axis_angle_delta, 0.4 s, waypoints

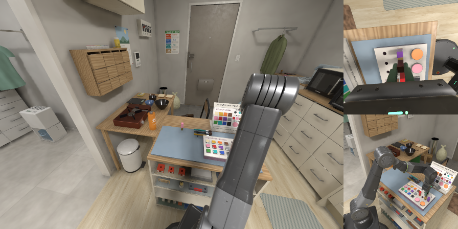R 605 -24 116, 0 0 -100, -91 -41 0, 17. Base. Camera -95 53 639, 69 50 -52, 58 -81 0

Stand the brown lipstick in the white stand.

position: -0.1 0.0 -1.2; gripper: 0.0
base: 0.1 0.0 0.0
